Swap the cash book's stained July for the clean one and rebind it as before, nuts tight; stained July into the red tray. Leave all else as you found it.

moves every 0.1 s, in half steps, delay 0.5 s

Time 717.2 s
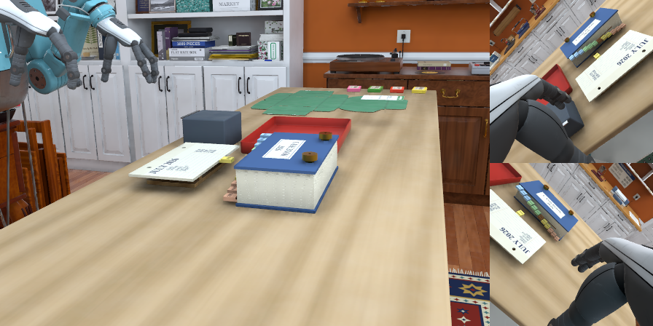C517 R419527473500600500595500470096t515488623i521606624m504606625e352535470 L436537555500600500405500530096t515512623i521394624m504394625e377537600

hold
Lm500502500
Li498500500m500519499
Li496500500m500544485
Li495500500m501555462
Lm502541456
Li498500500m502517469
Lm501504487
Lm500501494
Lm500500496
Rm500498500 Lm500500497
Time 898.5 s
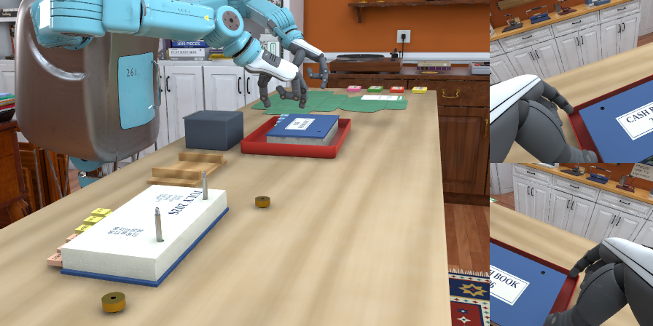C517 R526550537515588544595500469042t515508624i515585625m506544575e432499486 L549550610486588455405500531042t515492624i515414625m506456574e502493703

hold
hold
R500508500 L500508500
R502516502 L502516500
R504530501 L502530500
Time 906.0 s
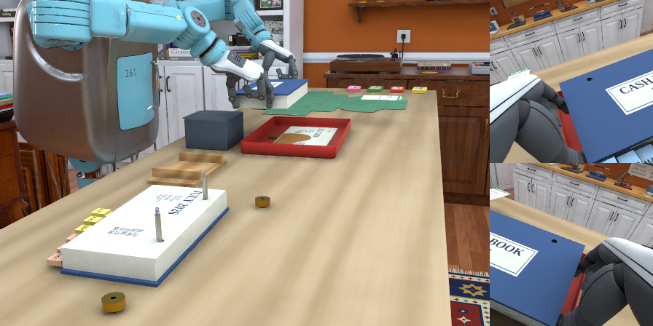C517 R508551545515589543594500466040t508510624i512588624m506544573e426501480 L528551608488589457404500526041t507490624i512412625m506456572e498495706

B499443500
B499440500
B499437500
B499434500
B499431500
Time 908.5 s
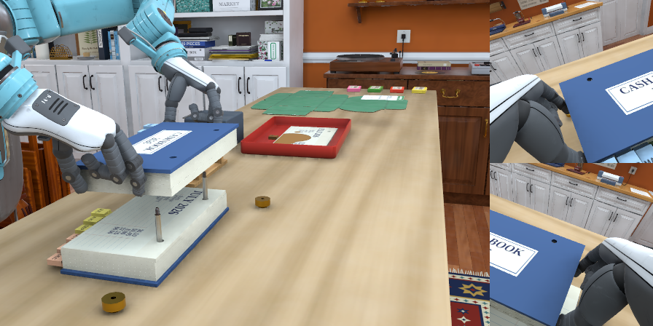C517 R460551402515589543594500466040t508510624i512588624m506544573e378501336 L480551465488590457404500526041t507490624i512412625m506456572e450495562

hold
hold
hold
hold
R497496523 L485498480
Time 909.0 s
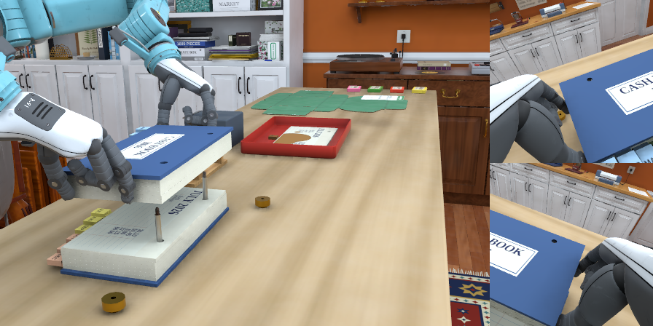C517 R458551397515589543594500466040t508510624i512588624m506544573e376501331 L478551459488590457404500526041t507490624i512412625m506456572e448495558

R495498523504492497500 L483500480494510503500
R491502524 L479504481
R487506524506492499500 L477508481
R489508524 L477510479496508503500
R493508523504492497500 L481510481
R498506525504492497500 L485506480
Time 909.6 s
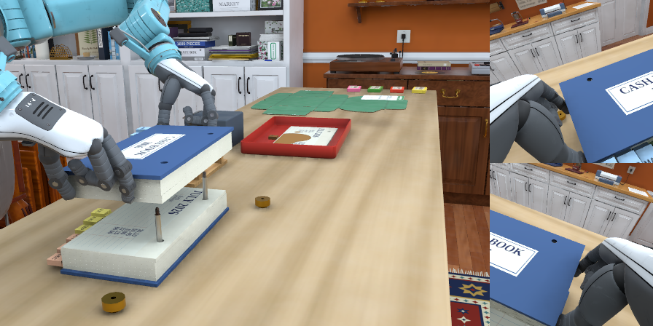C517 R458551397515589543594500466040t508510624i512588624m506544573e376502331 L478551459488590457404500526041t507490624i512412625m506456572e448495558

R500502524 L485502482
hold
L487496480
hold
hold
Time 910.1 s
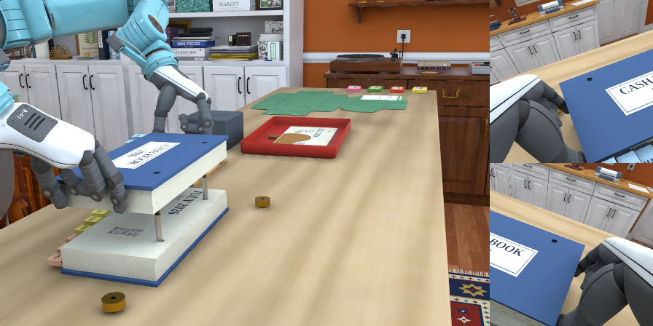C517 R455554397514589543594502466041t508510624i512588624m506544573e375503331 L475554459486589457404498527041t507490624i512412625m506456572e448497558

R500496524 L487496482
R500500524 L485498482
R500504524 L485502480
R501506522 L485506480
R501502522 L487504480
R502500524 L487502482
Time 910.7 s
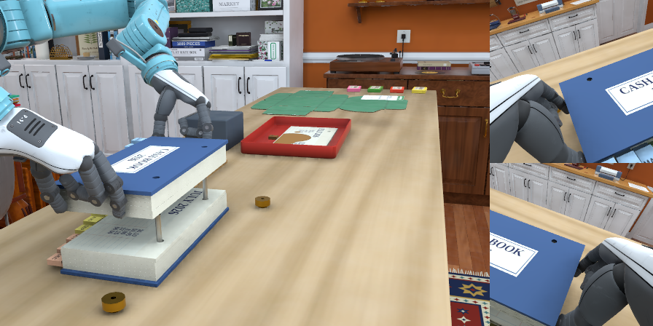C517 R455555397514589543594502466041t508510624i512588624m506544573e375504331 L475555459486589457404498527041t507490624i512412625m506456572e448497557

hold
hold
hold
hold
R499496522 L487496480
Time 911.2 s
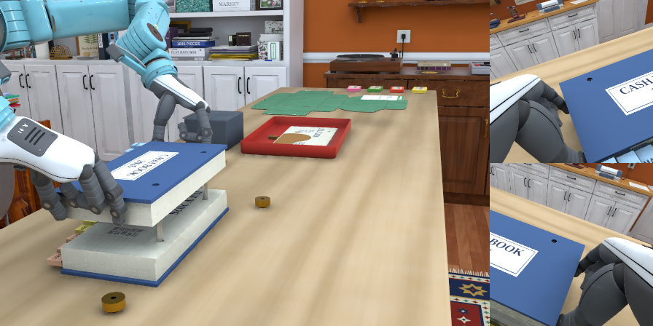C517 R455558397514589543594502466041t508510624i512588624m506544573e375505331 L475558459486589457404498527041t507490624i512412625m506456572e449498557

R499500522506492497500 L487500480496510503500
R502502524 L487502480
hold
R502496524504490497500 L485498482
hold
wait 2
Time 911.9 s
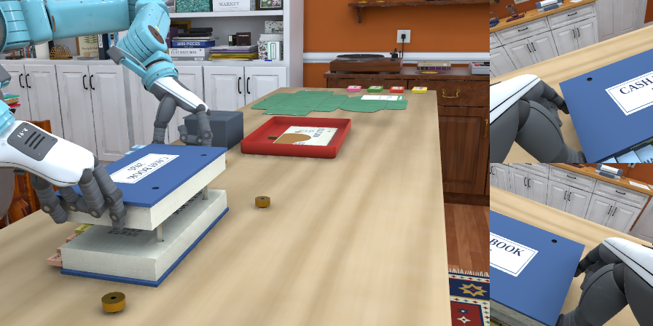C517 R455559397514589544594503466041t508510624i512588624m506544573e375505331 L475559459485590458404497527041t507490624i512412625m506456572e449499557

R502494524 L487496480
R502496524 L487498480
R502500524 L487500480
R502502524 L487502480
R500502524 L487502480
R500500524 L487502482494508499500
R502500524 L487500482
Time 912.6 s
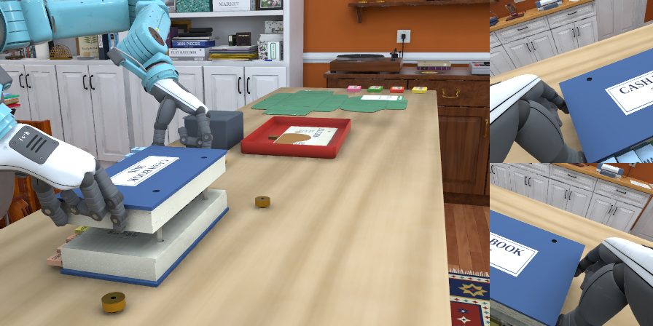C517 R455560397513589543594503466041t508510624i512588624m506544573e375506331 L475559459485590458404497527041t507490624i512411625m506456572e449499557

L487498480
L487496480
hold
hold
hold
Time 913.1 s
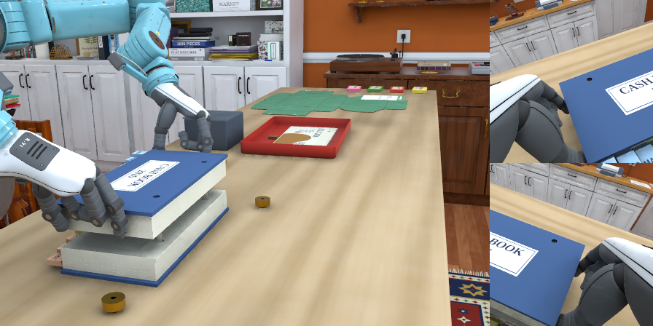C517 R455562397513589543594503466040t508510624i512588624m506544573e375507331 L475561459486589458404497527041t507490624i512412625m506456572e449501557

hold
R500494524
L485496482
R500496524 L485498482
R500498524 L487502482
R501502522 L487504480
R501504522504492497500 L487504480
R502502524 L487500480
R502500524 L487498482
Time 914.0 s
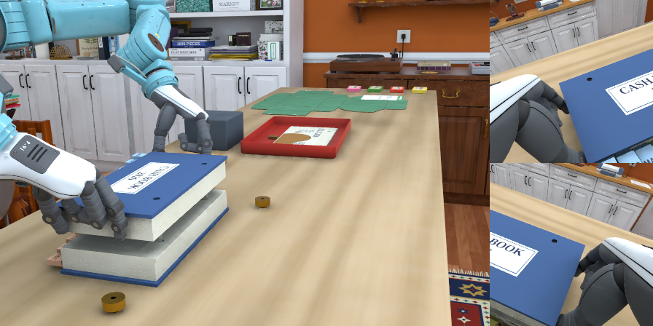C517 R455562397513589543594502466041t508510624i512588624m506544573e375507331 L475562459486589458404498527041t507490624i512412625m506456572e449501557

hold
hold
hold
R501496522 L487496480
R501498522 L487498480
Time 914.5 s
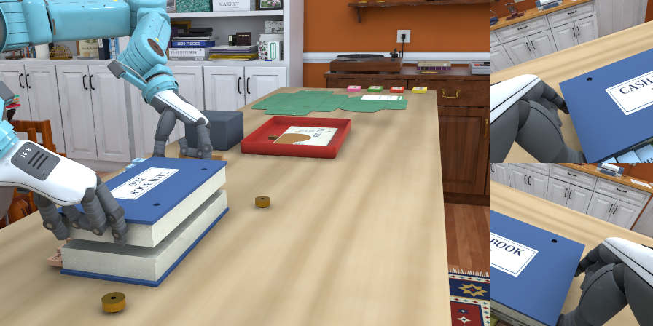C517 R455564397513589543594502466041t508510624i512588624m506544573e375508331 L475564459486589458404498527041t507490624i512412625m506456572e449502557

R502500524 L487502480
R502502524 L487504482494508503500
R502504524 L487506482
R502504524 L487504480
R501502522 L487502480
R502500524 L487500480
hold
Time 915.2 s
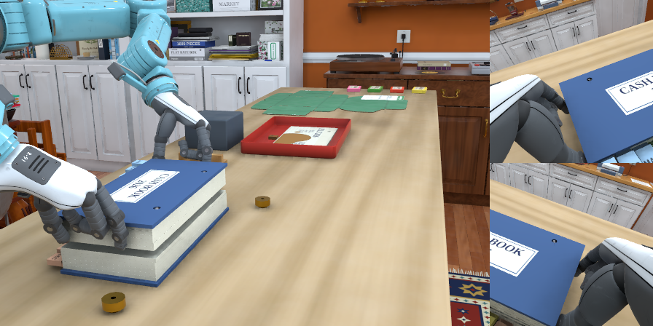C517 R455566397513589543594503466041t508510624i512588624m506544573e376509331 L475565459486589458404498527041t507490624i512412625m506456572e449503557

R500496524
hold
hold
R501496520 L490498485e503494493
R500496514 L492498489
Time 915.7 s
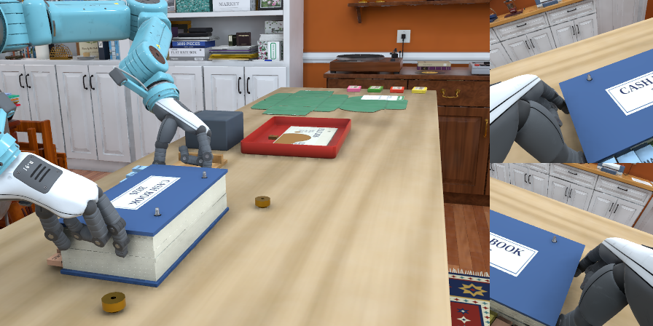C517 R455568397513589543594503466041t508510624i512588624m506544573e376510331 L475567459485589457404497527041t507490624i512412625m506456572e450504557

R499496508 L495496495496508501500
R498496502i503497501 L498496500
R500496498t506498500i503498501 L500496502t506502500i503502500
R499496494t504497500i502500501m500500501 L501496504t505503500i502500500m500500501
R499494492502498500500t503496500i501502500m500500502 L503496508t504504500i502498500m500500502
R497492490i501502500 L503494510
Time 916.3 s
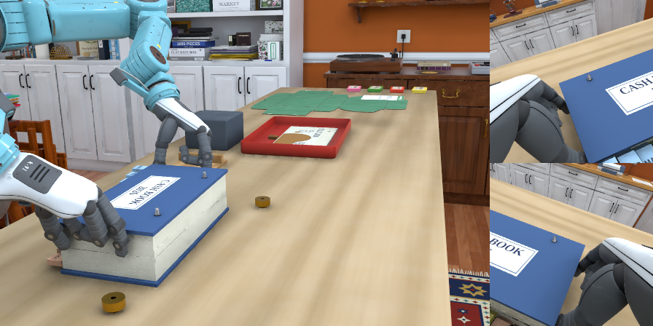C517 R454568397513589544594502467041t509510624i512588624m506544573e375510331 L475567459485589457404497528041t508490624i512412625m506456572e449504557

R496486488i501502500 L504488512
R496480488e489482496 L504480512
R497466490 L503466510
R497454492t501502500i500497500 L503454508t500498500i500503500
R497440494t501501500i500498500m500500499 L501440506t500499500i500502500m500500499
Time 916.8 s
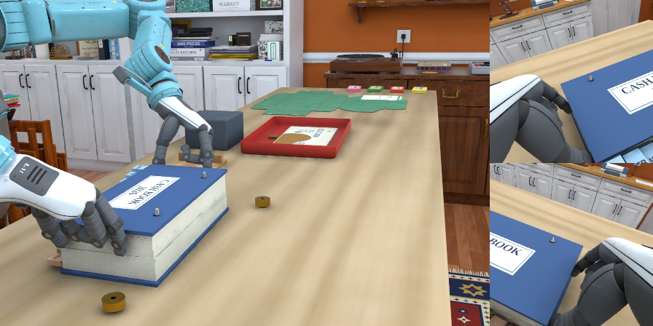C517 R454567395513588545595502469043t513508624i514587625m506544573e373510330 L475567460483588456405497530043t513492624i514413625m506456573e448503558

R499434494t501502500i500498500m501500500 L501434506t500498500i500502500m499500500e487462510
R500444498t500501500i500499500m500500499 L501442504t500499500i500502500m500500499
R500460498 L500458502
R500478498i500498500 L500480500t500499500i499500500m500500501
Rt500501500 Lm500500501
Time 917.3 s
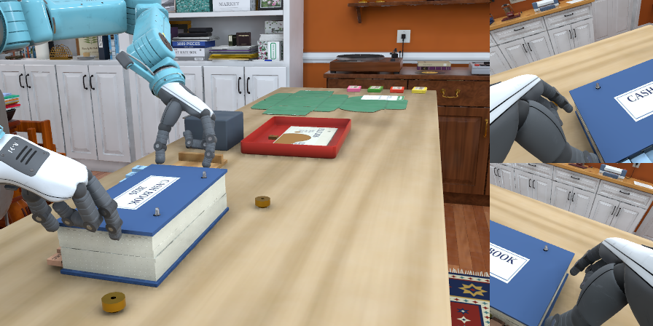C517 R453560393513588546595502469045t515505624i515588625m506544575e370505329 L476560463483588456405497531045t515495624i515412625m506456574e446500562

Ri499500500m500500501 Li500499500
Ri500501500
hold
Lt500502500i501497501m500500504
Lt500507501i503494501m499499519
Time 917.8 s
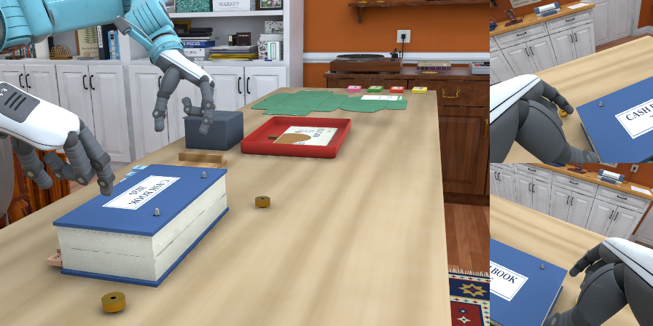C517 R453547392513588545595502469043t515507624i515586625m506544574e368500329 L476547464483588456405497530042t515493624i515415625m506456574e443493563

Lt500515500i505486500m499471544
Lt500516499i506486499m500446545
Li506491499m501448528
Lt500506498i504496499m501469507
Li502497499m501487500
Lm501490499
hold
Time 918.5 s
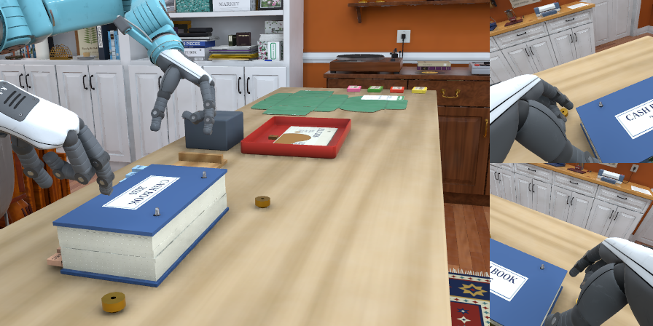C517 R453547392513588545595502469042t515508624i515586625m506544574e368500329 L476547464483588456405497531065t515504625i519403626m505444610e444493563

hold
hold
hold
Rt500498500i501503500m500500504
Rt500493501i503508501m499501519
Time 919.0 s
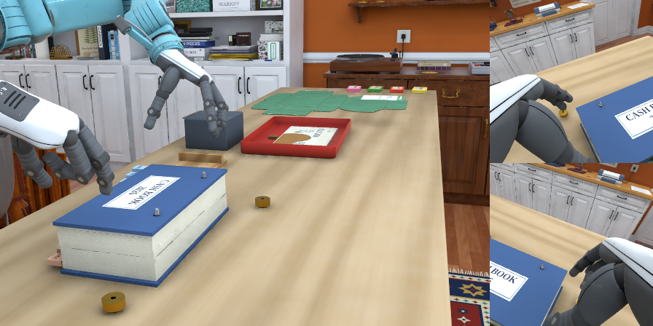C517 R453547392513588545595502469042t515508624i515586625m506544574e368500329 L476547464483588456405497531096t515512623i524395624m507396626e444493563

Rt500487500i505516500m499528544
Rt500485499i506516499m500554544
Rt500491499i506509498m501552528
Rt500494499i504504499m501532507
Rt500496499m501513500
Rm501510499
hold
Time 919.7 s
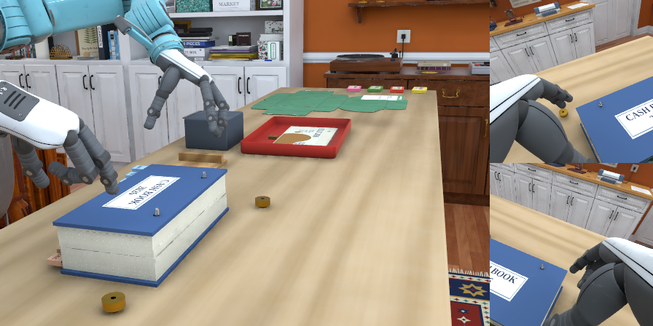C517 R453547392513588545595502469056t515500625i518596626m505547598e368500329 L476547464483588456405497531096t515512623i524395624m507394625e444493563

Rm500504500
hold
R502500500498500500500t500502501i500497501m500497500 L504500499t500492502i500506501m500503500
R507502495492500501500t500508501i500492501m500491500 L516502496506500497500t500486502i500512501m500509500
R514504488484500504500t500512501i500489501m500488500 L533504489513500494500t500484501i500514500m500512500
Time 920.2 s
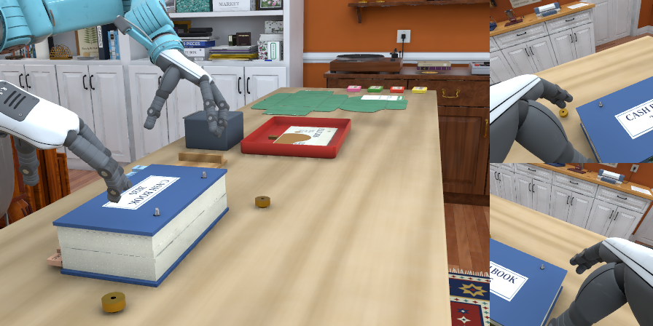C517 R453547392513588545595502469096t515489623i524606624m506602625e368500329 L476547464483588456405497531096t515512623i524395624m507394625e444493563

R525508476475500508500t500513501i500488500m500488500 L558506481525500490500t500488500i500512500m500512500
R534512469463500512500i500489500m500488500 L579510474532500487500t500490500i500512500m500512500e542468419
R539514464457500513500i500489500m500488500e558470526 L592512468538500486500t500494500i500506500m500512500e544468402
R539518464457500511500t500503498i500490500m500490500 L596514467538500484500t500493500i500505500m500510500e538478393
R532524469465500507500t500507499i500496500m500495500 L583522471534502485500i500503500m500505500e528490405
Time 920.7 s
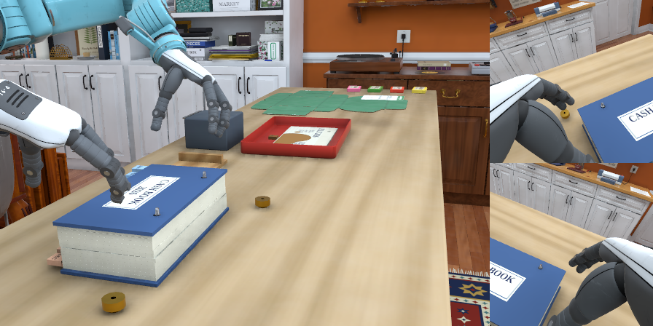C517 R454547391512590542595502469093t515492624i524599626m506600625e369500329 L479547463484590459405497531086t515502625i524404626m507400625e444493562

R523534478475500506500t500506500m500499500 L567532478528502488500t500499500i500501500m500499500
R512544488484500504500t500499500i500498500m500498500 L543542487517500491500t500500499i500502500m500499500
R503552495t500501500i500498500m500499500 L519554495507500495500t500500499i500501500m500501500
R500554500i499500500 L506558499t500499500
R500550500i500501500 L502554500m500502500
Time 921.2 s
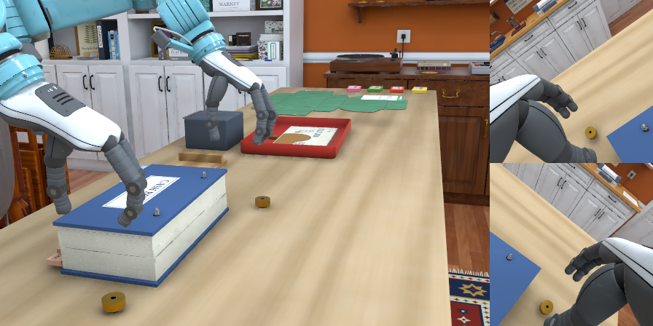C517 R463552381502600509595501469062t515505625i524582626m506582625e382495335 L501551457495599488405499531056t515489624i524417625m507418625e454487540

R500536500t500502500i500499500 L500542500
R500524500i500499500m500499500e505506503 L500528500m500501500
L500514500
R500504500t500501500
Rt500502500i500499500
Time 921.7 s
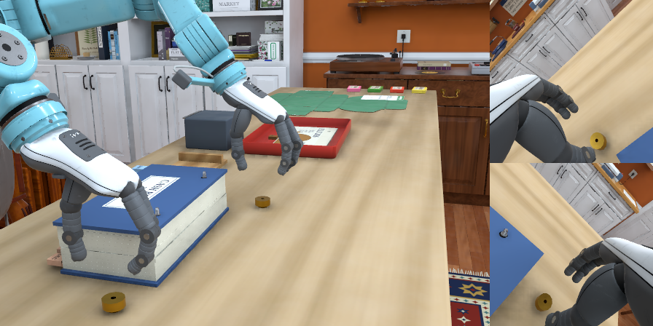C517 R465564378500600500595500469057t515509624i524581626m506581625e388499337 L509564455500600500405500531054t515487624i524419625m507418625e459491528

R500500500i500500499
Ri500499500
Rt500502500i500501500m500501500
L500498502
hold
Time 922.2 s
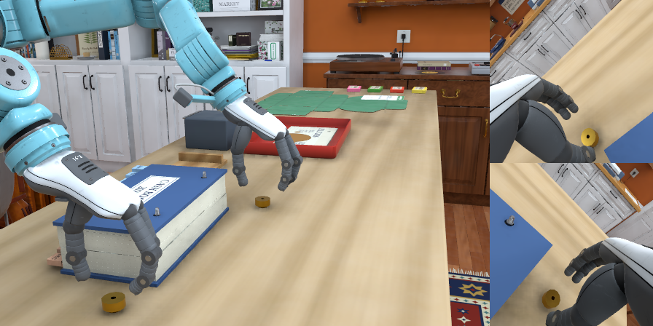C517 R465569378500600500595500469055t515511624i524580626m506580625e389501338 L509569455500600500405500531053t515487624i524419625m507419625e459495527

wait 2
R498506502t500505500i500495500m500495500 L498508502t500495500i500505500m500505500
R497514507 L496516503
R497524509t500505500i500495500m500495500 L496522503i500505500m500505500
R497528507i500499500m500499500 L497526505t500499500i500501500m500501500e502506498
R497524505t500508499i500496500m500496499 L498526502t500494499i500503499m500503499
R498518502t500503500i500496500m500496500 L498518500t500496500i500504500m500504500
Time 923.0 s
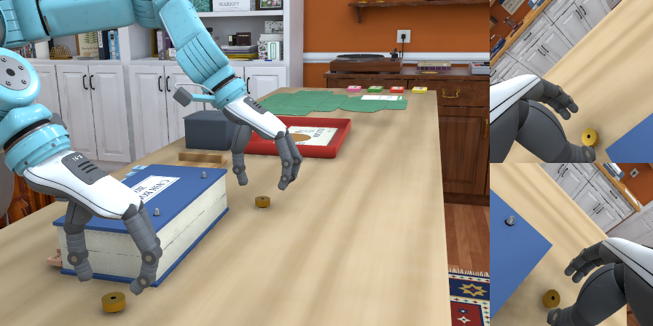C517 R465569378500600500595500469052t515513624i524581625m506581625e389501338 L509569455500600500405500531053t515487624i524419625m507419625e459495527

R500510500t500503500i500497500m500497500 L500510500t500496500
Rt500508498i500495499m500495499 Lt500496500m500502500
Rt500501500i500499500m500499500 L500500500t499500500
Rt499500500i500498500m500498500 Lt500498500i500502500m500502500
R500500500t499503501i500494501m500494501 L500500500t500493499i500505499m500504499
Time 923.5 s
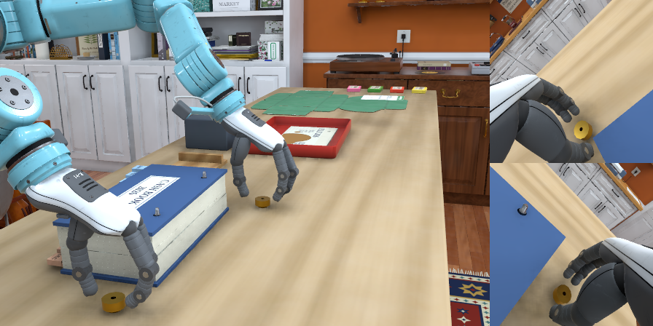C517 R464575380500600500595500469040t516520624i524575625m506575625e390504338 L509574456500600500405500531042t515482624i524425625m507425625e460497527

R500502500t500501500i500497500m500498500 Lt500496500i500505500m500504500
Rt501505499i500498499m500498499 Lt500493500i500509500m500508500
Rt500501500i500497500m500498500 Lt500498501i500503501m500503501
Rt500503500i500496500m500496500 Lt500498500i500505500m500504500
Rt500502501 Li500502500m500501500
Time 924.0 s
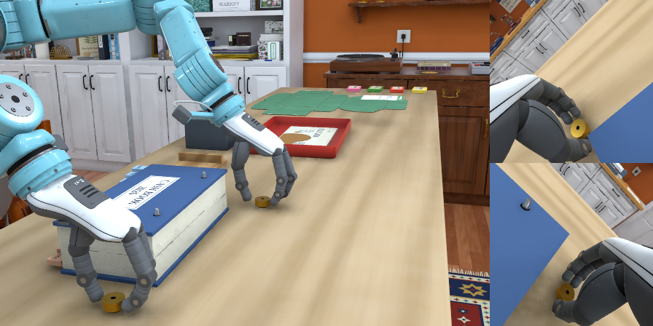C517 R464576380500600500595500469030t515525624i524570625m506570625e390505338 L508576456500600500405500531033t515477624i524429625m506429625e460498527

Rt499500500i500499500m500499500 Lt501493498i499505499m500503499
Rt500506498i500498499m500498499 Lt501487497i499507498m500505498
Rt501512496i499495498m500495498 Lt501485495i499508497m499506497
Rt501514496i499494498m500494497 Lt501485496i499509497m499507498
Rm500493497 Lt501490498i499507498m500504499
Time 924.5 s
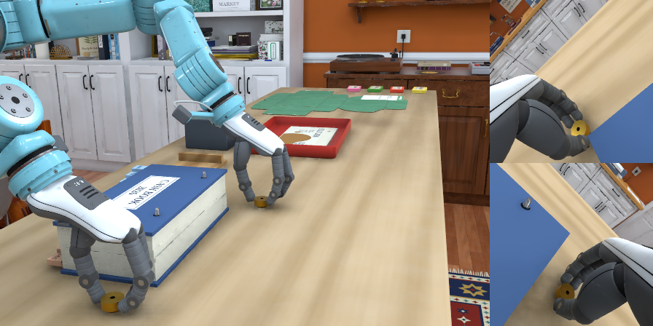C517 R464576380500600500595500469021t515528624i524564625m506565625e390505338 L508576456500600500405500531021t515472624i524436626m506436625e460498526

Rt500508498i500496499m500495498
L500502500
hold
hold
Lt502488497i498507498m500504499
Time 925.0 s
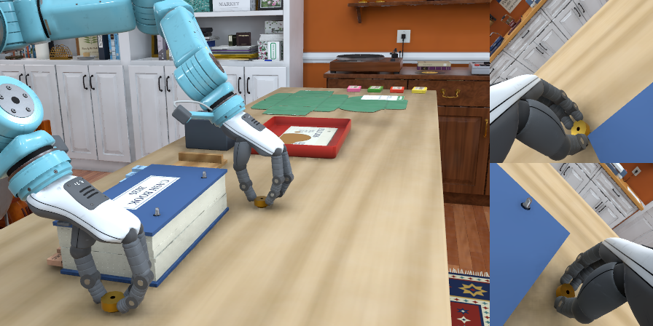C517 R464576380500600500595500469017t516531623i523562625m506565625e390505338 L508576456500600500405500531017t515469624i524437625m506438624e460498526

Lt502486496i498508498
Lt503485495i498509497m499506498
hold
hold
R500490500500498500500 L500496500
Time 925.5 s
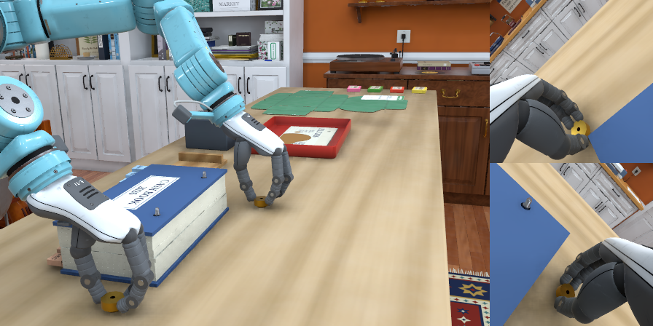C517 R464576380500600500595500469017t516531624i524561625m507564625e390505338 L508576456500600500405500531017t515470624i524437626m506438625e460498526

R500476500500496500500 L500486500
R500460502500486500500 L500474500502496500500t502489497i499507498m500503499
R500452502500474500500e480468491 L500462500500492500500t500491498i499505499m500503499
R502448502500456500500 L498452498500484500500i499506499
R503448504500442500500 L495446497500474500500t500490497
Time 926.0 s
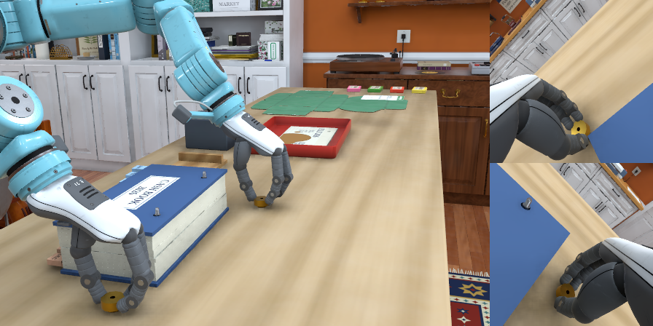C517 R464576380500600500595500469017t516531624i524561625m507564625e390505338 L508576456500600500405500531016t515469624i524437625m506439625e460498526

R503452504500434500500 L495448495500466500500t501492498i499505499
R503456506500432500500t501510497i499496499m499494498 L495448495500460500500t501494498i500504499m500502499
R506462511500432500500t501511497i499495499m499493498 L489454494500458500500m501501499e496468462
R509470519502430500500t501513496 L482462489500458500500t501495499i500503499
R510478525500430500500 L475472484502458500500t501496499
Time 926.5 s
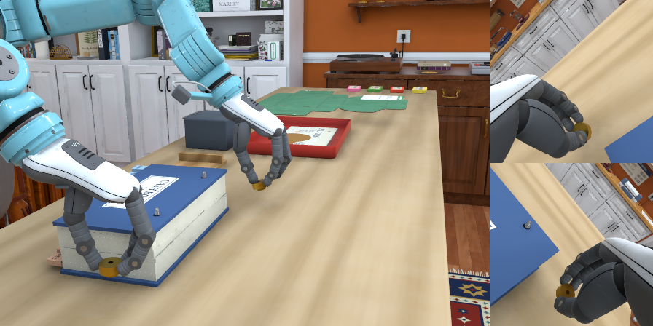C517 R464564380500600500600500494017t516531624i524561625m507564625e386499336 L508566456500600500403500523010t515466623i523441625m506441624e459494527

R512482526500430500500t501514496i499494498m500492497e537514519 L471478482502458500500
R510486529500430500500e546514525 L469482480500458500500
R511486531500430500500 L469484480500460500500t500496499i499502499
R513490532500430500500 L468490478500462502500m500500501
R515492534500430500500 L466494479500462502500
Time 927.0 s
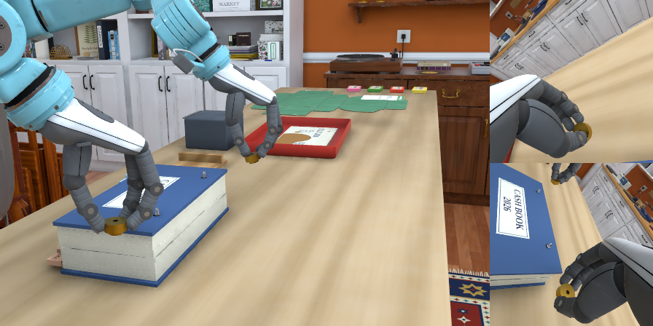C517 R466555383500600500588500548017t516531624i524561625m506564625e383496335 L505555454500600500401500489010t515466624i524441625m506441624e458486519

R516496538500430500500 L464498479500464500500
R516498540500432500500e569506570 L464500479500468500500m500501499
R516500540500434498500e569502579 L466500479500470500500t501495499i500504499m500502499
R516502538500440498500e563502583 L471502480500472500500t501496499
R510502529498454500500 L478502485500478500500
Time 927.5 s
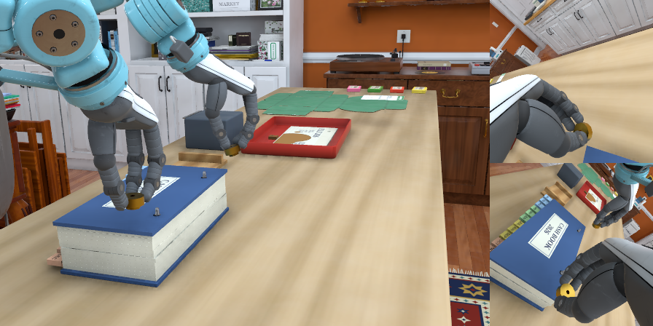C517 R469551391500600500541500591016t516531624i524561625m506564625e395501342 L497550449500600500412500453010t515466624i524441625m507441624e457484506

R507500519498470500500 L484502490500486500500
R505500507500484498500t500511497m500493497 L491500495t500497499m499500500
Rt499508498i499496499m500494498 L498498498500498500500i499502500
R500500500 Lt500498500
L500500500
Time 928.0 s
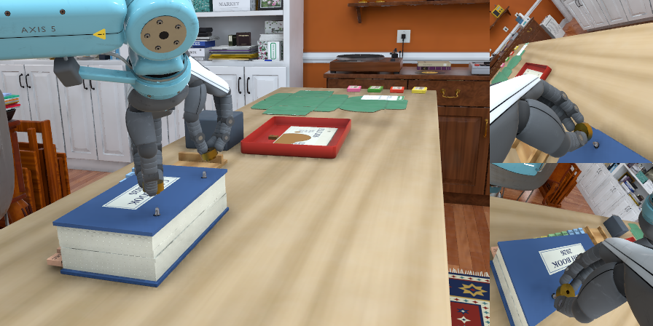C517 R473550402500600501476499597016t516531624i524561625m506564625e413503361 L488550443501600500431500427010t515466624i524441625m507442624e454486494

hold
Lt501497499
Lm501500501
L500502500t501498500
Lt501499500
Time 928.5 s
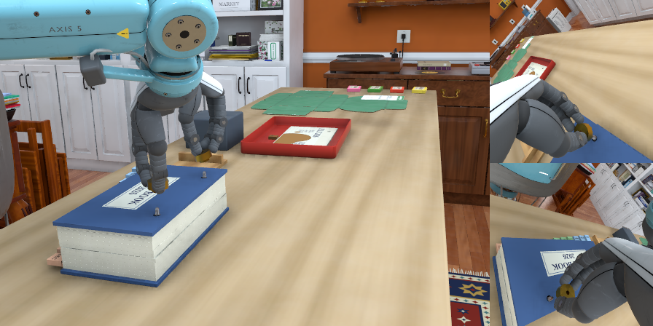C517 R474551404500600500466500594017t515530624i524561625m506564625e417503368 L486550442501600500435500424010t515467624i524441625m506442624e454486492

hold
hold
L496500501t500499500i500501500
L488500504
L483502507
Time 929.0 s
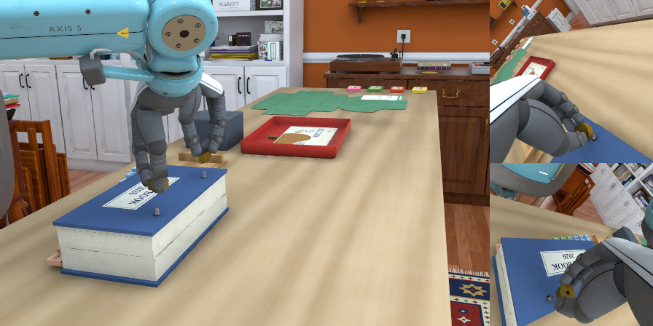C517 R474551404500600500467500594017t515530624i524561625m506564625e417503368 L486551442501600500435500424010t515467624i524441625m507442625e454486492

L477504508i500498499m500498500
L475506508i500497500e501494506
L477504508e499490508
L485504506t500501500
hold
